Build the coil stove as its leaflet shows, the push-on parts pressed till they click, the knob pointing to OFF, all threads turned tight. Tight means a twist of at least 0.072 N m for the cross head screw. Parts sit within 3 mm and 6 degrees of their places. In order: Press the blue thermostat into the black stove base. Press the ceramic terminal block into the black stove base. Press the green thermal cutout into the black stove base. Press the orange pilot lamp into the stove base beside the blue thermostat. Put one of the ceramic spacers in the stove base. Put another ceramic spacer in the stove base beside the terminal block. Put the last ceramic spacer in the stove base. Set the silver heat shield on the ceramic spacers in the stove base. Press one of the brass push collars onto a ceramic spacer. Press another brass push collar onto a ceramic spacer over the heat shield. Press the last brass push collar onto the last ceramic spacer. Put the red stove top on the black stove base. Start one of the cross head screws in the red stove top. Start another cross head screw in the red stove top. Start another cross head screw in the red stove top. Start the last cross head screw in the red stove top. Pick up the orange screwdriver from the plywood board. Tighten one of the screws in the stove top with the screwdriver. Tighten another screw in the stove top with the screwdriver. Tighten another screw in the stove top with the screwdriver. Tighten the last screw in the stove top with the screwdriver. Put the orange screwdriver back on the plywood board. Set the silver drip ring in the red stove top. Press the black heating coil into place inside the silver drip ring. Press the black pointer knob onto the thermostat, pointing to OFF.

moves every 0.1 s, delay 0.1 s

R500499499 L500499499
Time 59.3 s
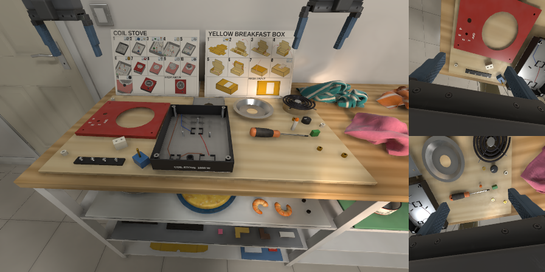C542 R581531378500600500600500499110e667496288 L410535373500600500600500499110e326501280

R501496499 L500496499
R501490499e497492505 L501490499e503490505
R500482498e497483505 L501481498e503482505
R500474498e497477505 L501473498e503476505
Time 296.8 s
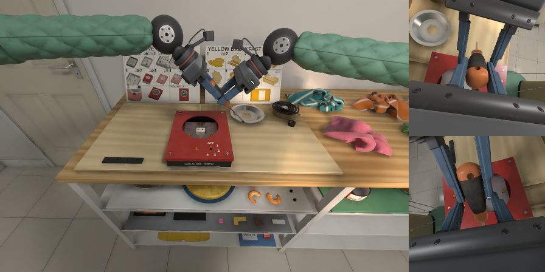C542 R512567370429571501502500600050e664537314 L512563370566575499498500400032e356521330

R513485498
R522477498
R528473497501501499500e514497482
R533476494500508497500e516489475
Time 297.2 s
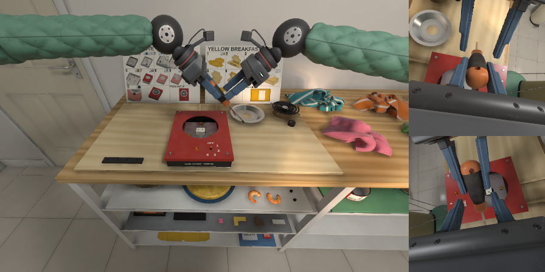C542 R520560369430571502502500600050e669536307 L512563370566575499498500400032e356521330

R535483491499517493500 L500497499
R538491486497527489500 L499490499
R542497482496535486500 L499482498500499500500e505493501
R545500479494539485500 L500475495500496501500e505484498
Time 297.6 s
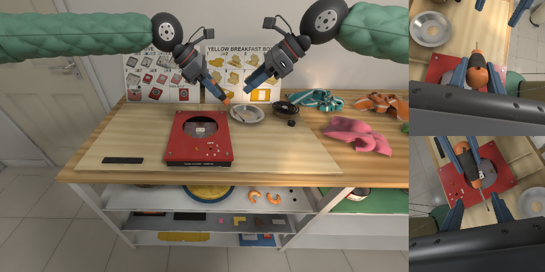C542 R537556364445580522538501593050e677528292 L512560370566575499499500400032e356519329

R544501478492538486500 L502473491500490502500e506475495
R542501478490537487500 L502480492499479505500e509460490
R539501479489534489500 L500491495499470507500e516447486
R536500479489531491500 L500496495498465508500e524439484
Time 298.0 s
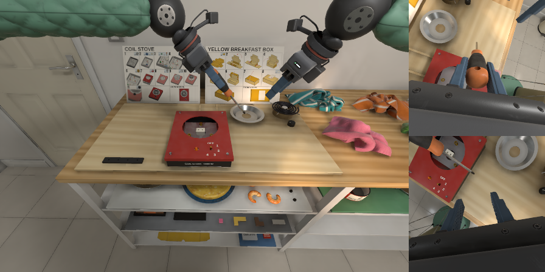C542 R555557356475591532580500561050e681522282 L513553368559579515526500403032e359501325

R533500480489528493500 L500497493496463508500e532440486
R530499480489527495500 L499497492495462508500e538443488
R528500481489526496500 L499498490494460507500e545446490
R525499482490524497500 L499499487492456507500e552448490
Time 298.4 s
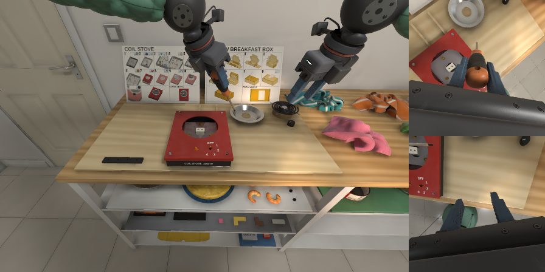C542 R568557349493597524597500525050e682520277 L513552365535586536572499431032e373476318

R522499484491522498500 L499499483490452506500e558451491
R518499487493517499500 L500499480488448504500e560457491
R511498491495511499500 L501498478488446502500e558465493
R504499495 L502499476487445500500e551474494
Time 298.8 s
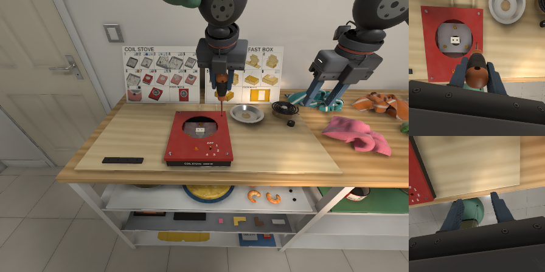C542 R576557344500599515600500500050e683521273 L513553358501594535600499498032e396457313

L503499476487444497500e543480495
L504499476488445494500e533485495
L505498475489445492500e525487493
R498498498500500500500 L507498477491448491500e517490491
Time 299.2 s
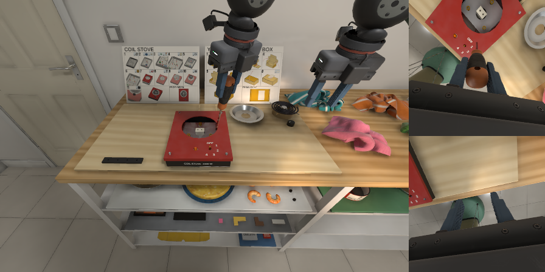C542 R576557343500599514600500499050e683521273 L515553348489599512570500571032e409448307

L507498480494455491500e511492491
R499498499 L507497484497462492500e508492491
L505498488498471493500e506493492
L503499492499480495500
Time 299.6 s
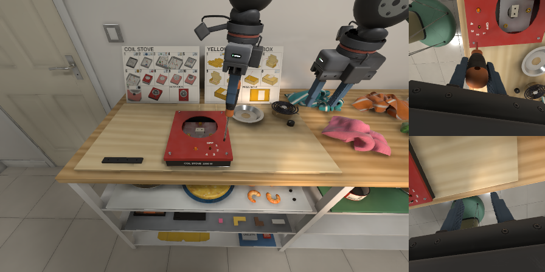C542 R576557343500599514600500499050e683521274 L518552342497600501521500598032e412443301

L501499495500488497500
L500498498500495499500
L499498499
hold
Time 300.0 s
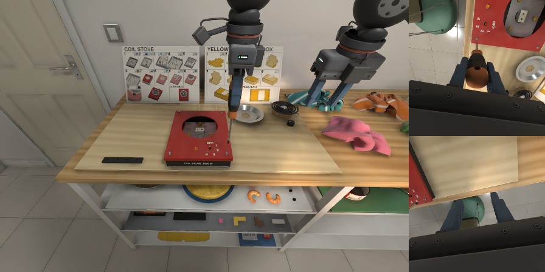C542 R576557343500599514600500499050e683521274 L519552341499600500510500599032e412442300

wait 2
L499498498
L498498498
L498498498
hold
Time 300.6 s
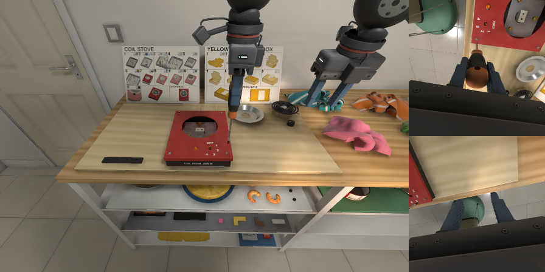C542 R576557343500599514600500499050e683521274 L519552341499600500510500599032e412442299

hold
L499504499
L500510499500500501500
L500516498
L500519498500500502500
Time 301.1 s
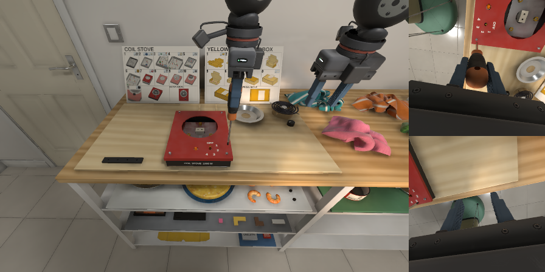C542 R576557343500599514600500499050e683521274 L519555341499600500510500599032e414443301

L499516498
L499511499e512503509
L498508499
L498506498
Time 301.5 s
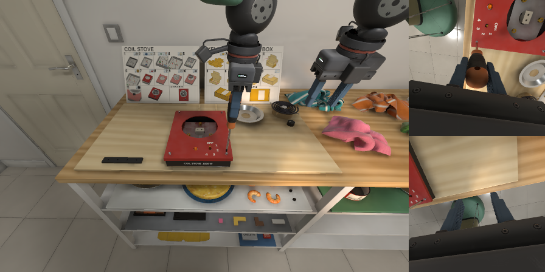C542 R576557343500599514600500499050e683521273 L519562340497600500510500599032e417443303

L499503498
hold
hold
L499502499499523500500
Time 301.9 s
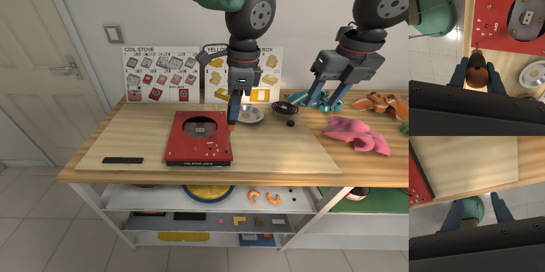C542 R576557343500599514600500499050e683521274 L519563340497600501510500599032e418443303

L498501499499546500500e480529535
L497501499499557499500
L497501499499558499500e476538538
L498500499500558500500
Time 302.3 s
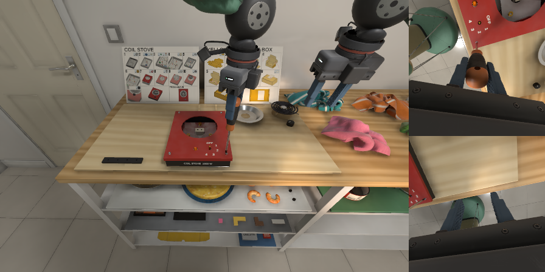C542 R576557344500599514600500499050e683521274 L519563340498600501567500574032e406456316

L499499499501558500500e484535532
L499499499501558500500
L498499499501557500500e486536528
L498499499501558500500
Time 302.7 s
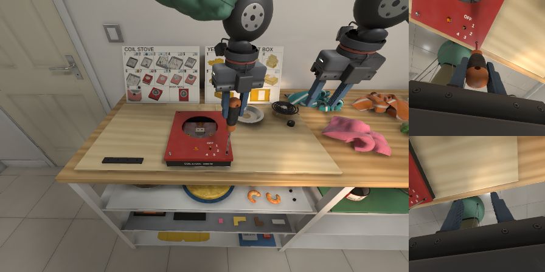C542 R576557343500599514600500499050e683521273 L519563340499600502600501500032e399469327

L498499500500558499500e488538526
L498499500500558499500
L499499500500558499500e493536522
L499499500501557500500
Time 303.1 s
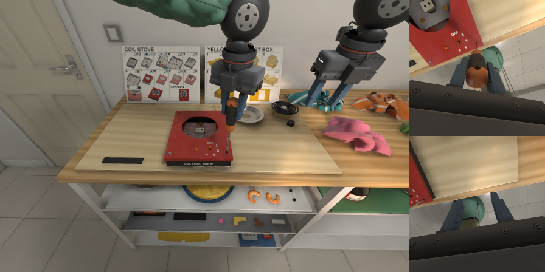C542 R576557343500599514600500499050e683521273 L519564340502600501567500425032e394484336

L500499499501558500500e497533519
L499499500501558499500
L499499500500557499500e498532517
L499499500500557499500
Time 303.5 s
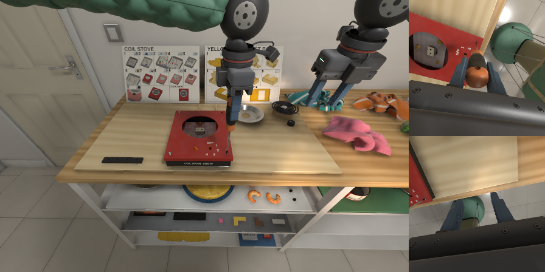C542 R576557343500599514600500499050e683521273 L519563340502600499489500401032e392496343

L500499499501558499500e502531516
L500499499500557499500e503530515
L500499499500557499500
L500499499500558499500e505530514
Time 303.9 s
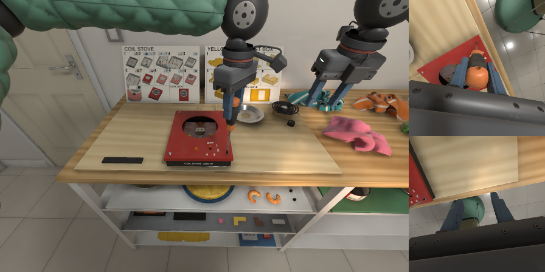C542 R576557343500599514600500499050e684521273 L519563340501600498419499441032e393508348

L500499499500558499500e505527512
L500499499500557499500
L500499499500559499500e506527511
L500499499499557499500
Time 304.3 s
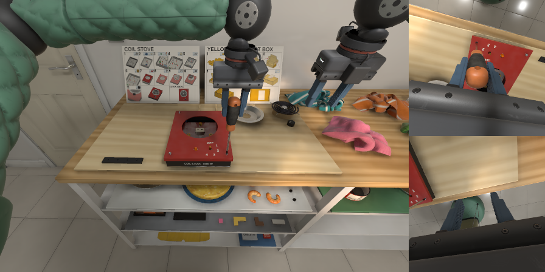C542 R576557343500599514600500499050e683521273 L519563340499600497402499521032e395518352

L500499498500554499500e507524509
L499499498500535499500
hold
hold
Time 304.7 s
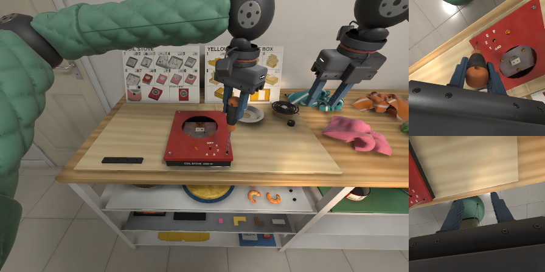C542 R576557343500599514600500499050e683521273 L519563340498600498433500574032e396523354

hold
L499495499500496500500
L499492499500489500500
L498492499500471500500e497488496
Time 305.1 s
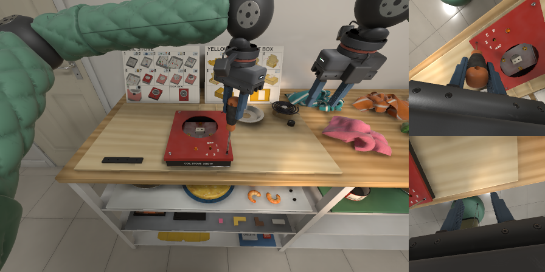C542 R576557343500599514600500499050e683521273 L519562340498600498430500571032e396522354

L498496499500453500500e495483494
L498497499500443500500e495480492
L498498499500442500500
L498498499501441500500e496479491
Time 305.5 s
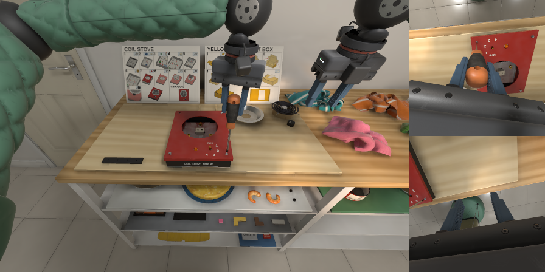C542 R576557343500599514600500499050e683521273 L519561340500600497401500512032e394513350

L499499499501442500500e497478491
L499498499500442500500e497476490
L498498499500442500500
L498498499500441500500e499475488
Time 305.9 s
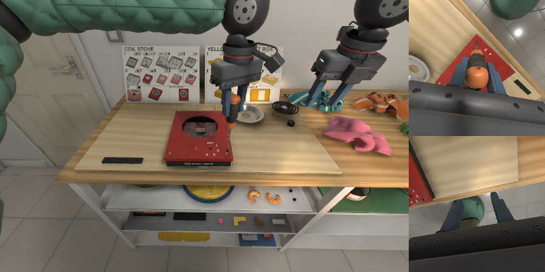C542 R576557343500599514600500499050e683521273 L519562341502600498425500434032e392503345

L498499498500441500500
L499498498500441500500e503473487
L499498498500441500500
L499498498500442500500e507471486
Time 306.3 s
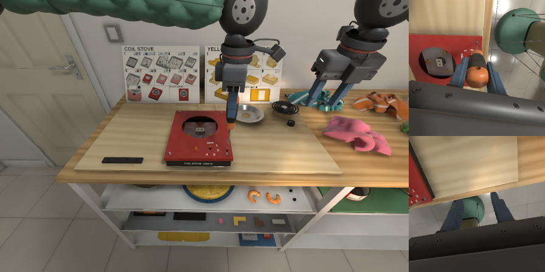C542 R576557343500599514600500499050e684521273 L519561340502600500500500400032e392490339

L499499498500442500500
L499498498501440500500e511469483
L499499498500440500500e513469482
L499498498500438500500
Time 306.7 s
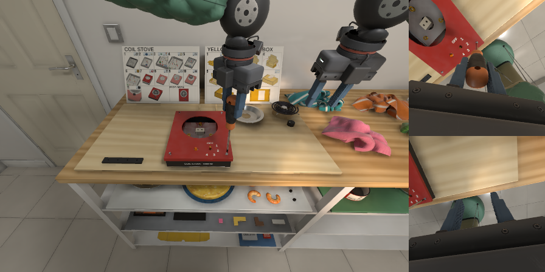C542 R576557343500599514600500499050e683521273 L519562340501600502576500435032e395476331

L500498498500439500500e518467480
L500498499501438500500
L500498499501439500500e523466476
L499499499500439500500
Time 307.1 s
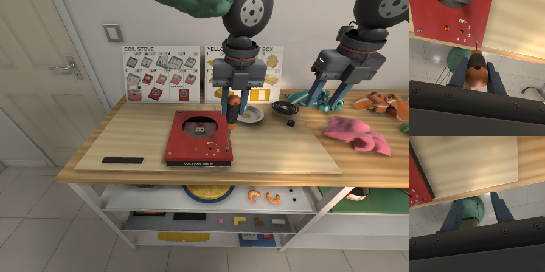C542 R576557343500599514600500499050e683521273 L519562340499600503598501517032e403461320

L499498499500438500500e527467473
L499500500501450500500
L499503499501477500500
L498506499500506500500
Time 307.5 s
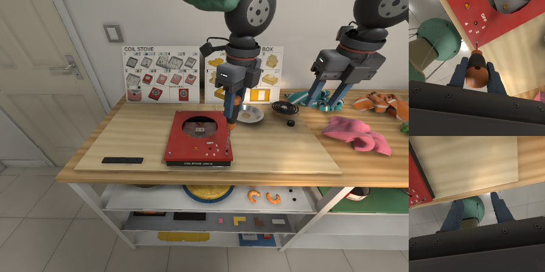C542 R576557343500599514600500499050e683521274 L519562340497600502558500582032e410450311

L498505500500535499500e489525526
L497502500500554500500e482534533
L497501499500562500500e480539535
L498501499500563500500
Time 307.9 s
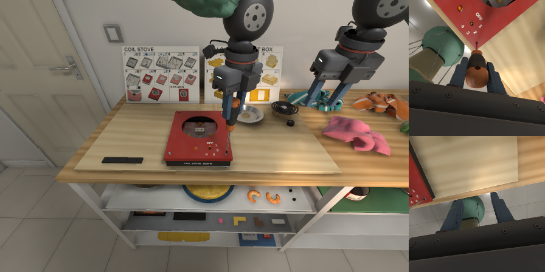C542 R576557343500599514600500499050e683521274 L519563340499600502591500541032e402462321

L498501499500562500500e485540532
L499501499500563500500
L498501499500564500500e489540528
L498501499500562500500
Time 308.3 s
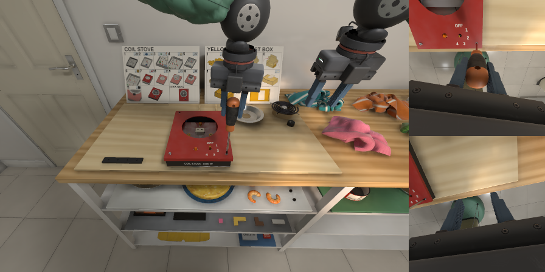C542 R576557343500599514600500499050e683521273 L519564340501600502589500454032e396477332

L498501499500561500500e492539524
L498501499500559500500e495536522
L498501500500559500500
L499501500501559500500e498535520
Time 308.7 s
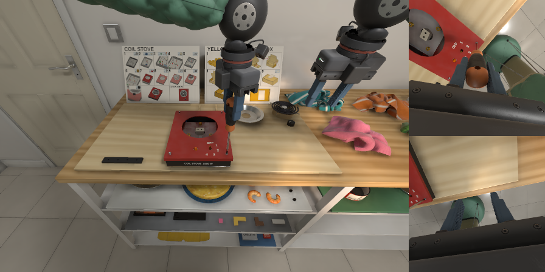C542 R576557343500599514600500499050e683521273 L518563340503600500522500403032e392491340

L499501499501559500500
L499501499501560500500e502532517
L499501500500559500500
L499501500500558500500e504530515
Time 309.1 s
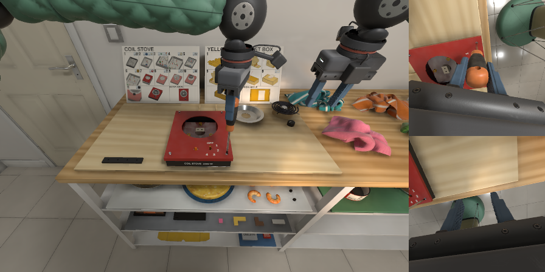C542 R576557343500599514600500499050e683521273 L519563340502600498441500419032e392503346

L499501499500559499500
L500501499500560499500e506528513
L500501499500559500500
L500501498500559500500e508528513
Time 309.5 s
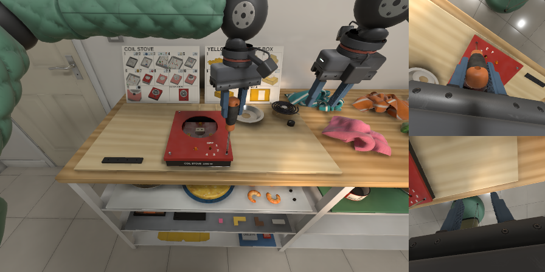C542 R576557343500599514600500499050e683521273 L519563341500600497400500491032e394513351

L499501498500558499500
L499501498500557499500e507526510
L499501499500544499500
L499501499500522500500
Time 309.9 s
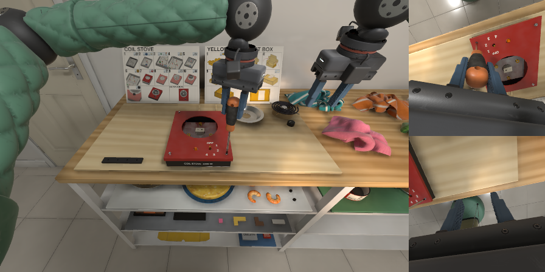C542 R576557343500599514600500499050e683521273 L519563340498600498426500567032e396522354

L499501499500506500500
L499501498
hold
L499498498501497500500
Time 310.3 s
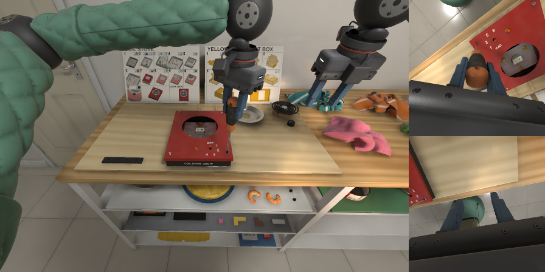C542 R576557343500599514600500499050e683521273 L519563341498600498433500574032e396523354

L499493499500493500500
L499491499500478500500e499489497
L498493499500459500500e497483494
L498496498501446500500e495479492
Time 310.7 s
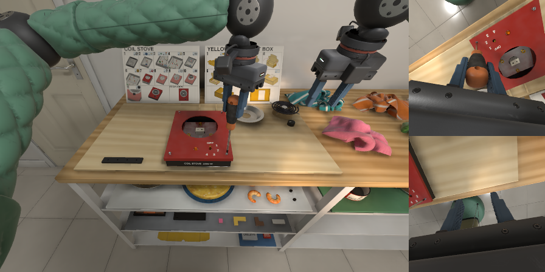C542 R576557343500599514600500499050e683521273 L519562340498600497419500558032e395518352

L498498498501442500500e495478491
L498498499500442500500
L498498500500441500500e497480491
L499498499500441500500e498477490
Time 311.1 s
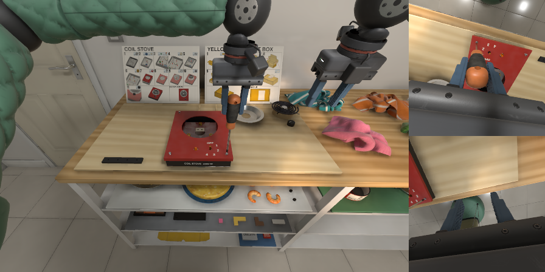C542 R576557343500599514600500499050e683521273 L519561340501600497402500478032e392508348

L499498498500442500500
L498498498500441500500e499476489
L498499499500441500500e501473487
L499498499500441500500
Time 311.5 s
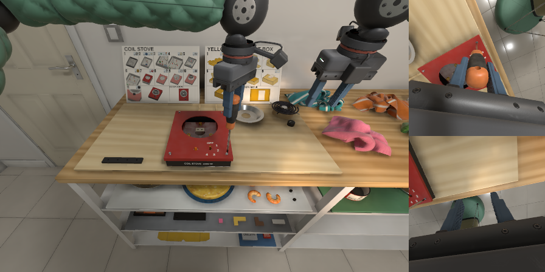C542 R576557343500599514600500499050e683521273 L518562340502600498451500413032e391496342

L499499498500441500500e505474487
L499498498500441500500
L499498498501441500500e508470485
L499498498501441500500e511469484
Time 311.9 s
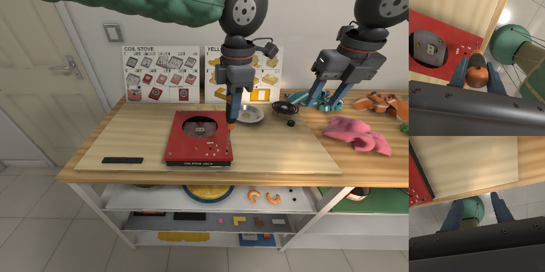C542 R576557343500599514600500499050e683521273 L519562340502600501534500406032e393484335

L499498498500440500500e513468482
L499499498500439500500e515469481
L500499499500439500500e518468480
L500498499500439500500
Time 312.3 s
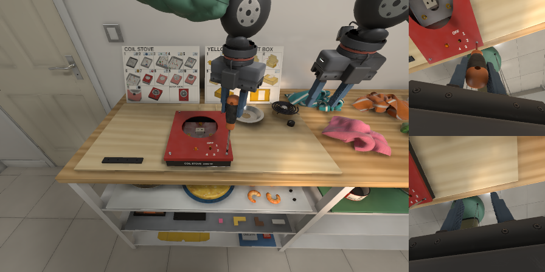C542 R576557343500599514600500499050e683521273 L519562340500600503594501466032e399469326

L499498499500439500500e522467477
L499498499501438500500
L499498499501439500500e527467473
L499499499501442500500
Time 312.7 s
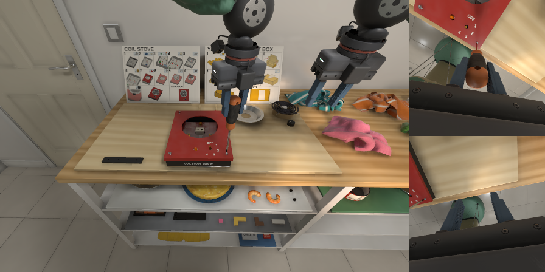C542 R576557343500599514600500499050e683521273 L519562340498600502586501551032e407454314

L499502499500465500500
L499506499500493500500e510500504
L498506500500525499500e495517520
L497502499500548500500e483530531
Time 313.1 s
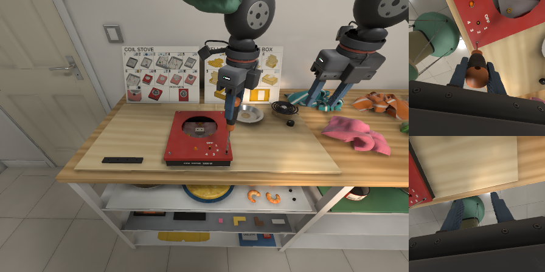C542 R576557343500599514600500499050e683521274 L519564340497600502562500578032e410451312

L497501499500560500500e478540537
L498501499500562500500e480541536
L498501499500563500500e483541535
L498501499500563500500
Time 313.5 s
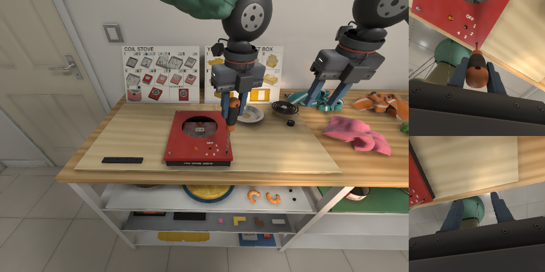C542 R576557343500599514600500499050e683521273 L519563340500600503600500507032e400466324

L498501499500563500500e486542530
L498501499500562500500
L498501499500561500500e492539525
L498501500500560500500
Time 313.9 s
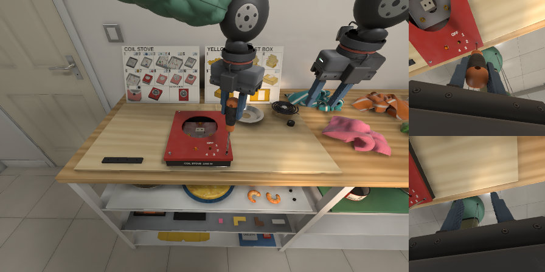C542 R576557343500599514600500499050e683521273 L518563340502600502567500426032e394482334

L499501500500558500500e497535522
L499501500501560500500
L499501499501559500500e500533519
L499501499501559500500
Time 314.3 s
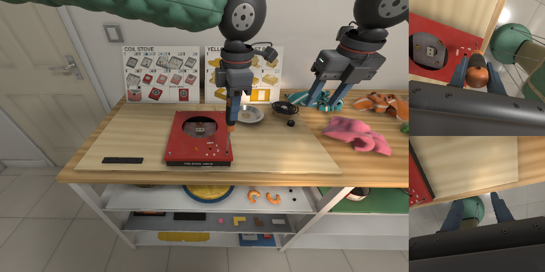C542 R576557343500599514600500499050e683521273 L519564340503600499488500401032e392495342

L499501500500559500500e502533517
L499501500500560500500
L499501499500558499500e504531515
L499501499500558499500
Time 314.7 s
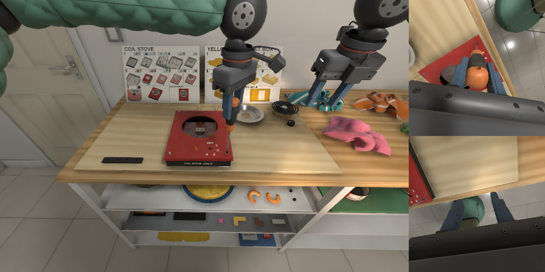C542 R576557343500599514600500499050e683521273 L519563341501600497417500444032e392507347

L500501499500558500500e507528514
L500501499500560500500
L500501498500559500500e507527512
L499501498500558499500
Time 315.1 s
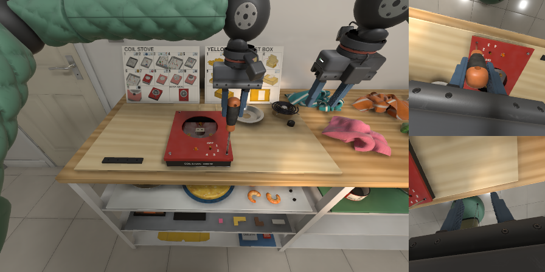C542 R576557343500599514600500499050e683521273 L519564341499600497403500524032e394517352

L498501498500552499500e506522508
L498501499500530500500
L499501499500511500500
hold
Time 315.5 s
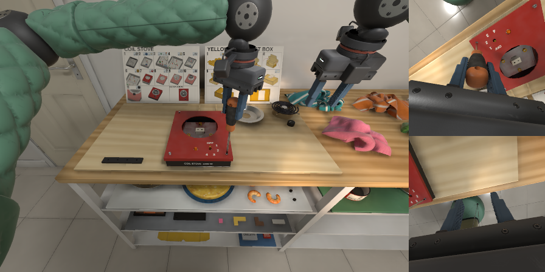C542 R576557343500599514600500499050e683521273 L519564340498600498433501574032e395522354

hold
L499496498501496500500
L499492498501489500500
L499492499500470500500
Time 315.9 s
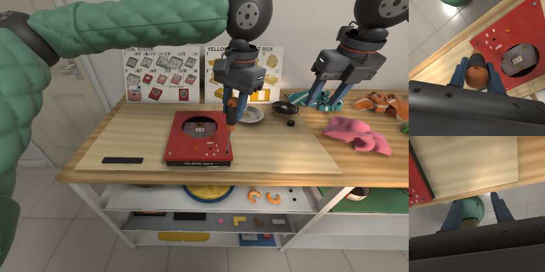C542 R576557343500599514600500499050e683521273 L519563340498600498430500572032e395520353

L498495499500452500500e497483494
L498497499500444500500e495478491
L498497499500443500500
L498498499500442500500e497480491
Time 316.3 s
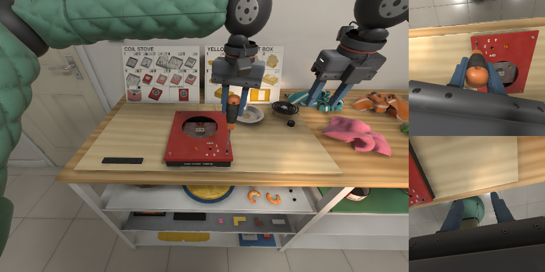C542 R576557343500599514600500499050e683521273 L519562340500600497401500513032e393511350

L498498499500440500500
L498498499500440500500e498475489
L499499499500441500500
L499498498500441500500e501474488
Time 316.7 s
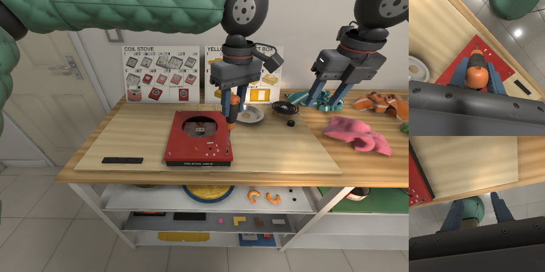C542 R576557343500599514600500499050e684521273 L519562341502600498425500434032e392501344

L499499498500441500500
L499497498501441500500e504471486
L499498498500442500500e506471485
L499498498500440500500
